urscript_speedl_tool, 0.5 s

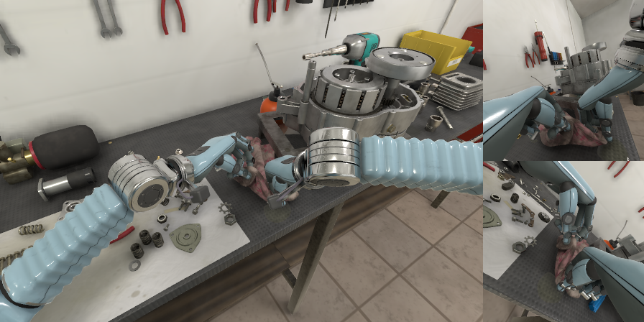R 89 438 364, 18 97 -18, -35 24 91, 0, tips 17 84 125, 18 95 128, 6 70 80, -10 65 58, -22 62 51. L 13 383 401, 52 85 2, -38 26 -89, 0, tips 17 -82 126, 17 -97 128, 6 -56 89, -6 -156 122, -21 -61 52. Head -19 41. Camera 1356, 0 66 75, 100 0 0

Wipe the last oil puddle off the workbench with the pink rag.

speedl(in_tool([0.088, -0.036, 0.000, 0.02, 0.09, -0.25]), a=5) # right
rq_move(255) # right
set_thumb([0.000, 0.000, 0.000]) # right
set_index([0.000, 0.000, 0.000]) # right
set_middle([0.000, 0.000, 0.000]) # right
set_ring([0.000, 0.000, 0.000]) # right
set_little([0.000, 0.000, 0.000]) # right
speedl(in_tool([-0.008, 0.062, -0.024, 0.00, 0.00, 0.01]), a=5) # left
rq_move(255) # left
set_thumb([0.000, 0.000, 0.000]) # left
set_index([0.000, 0.000, 0.000]) # left
set_middle([0.002, -0.001, -0.003]) # left
set_ring([0.000, 0.000, 0.000]) # left
set_little([0.000, 0.000, 0.000]) # left
set_head([0.00, 0.00])
